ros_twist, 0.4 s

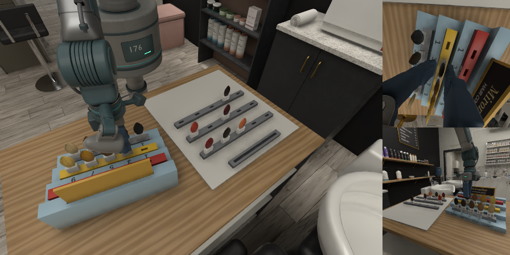R 607 -270 116, 0 0 -100, 97 -26 0, 23. Base. Camera 954 -311 551, -52 40 -76, 59 80 2

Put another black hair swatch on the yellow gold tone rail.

twist: {linear: {x: 0.036, y: 0.100, z: 0.144}, angular: {x: 0.01, y: 0.01, z: 0.08}}
gripper: {position: 0.023}
cmd_vel: {linear: {x: 0.000, y: 0.000}, angular: {z: 0.000}}
